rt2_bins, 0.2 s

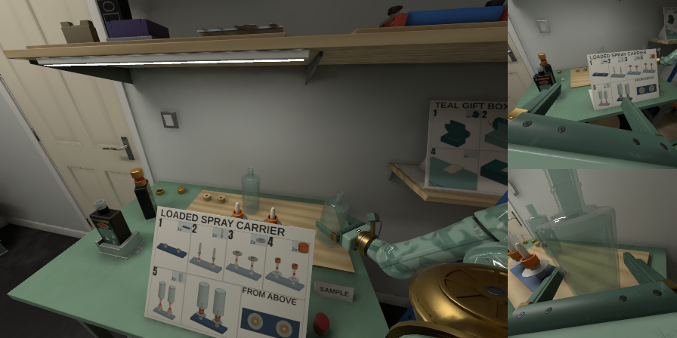R 360 -570 111, 96 -21 -19, -22 -98 0, 109. L 414 230 287, 48 -85 -22, -87 -42 -25, 110. Base. Head -36 28. Camera 150 -54 575, 71 -53 -46, -59 -80 0

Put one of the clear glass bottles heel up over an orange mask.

0 128 128 128 128 128 128 80 128 128 128 128 128 128 0 128 128 128 128 128
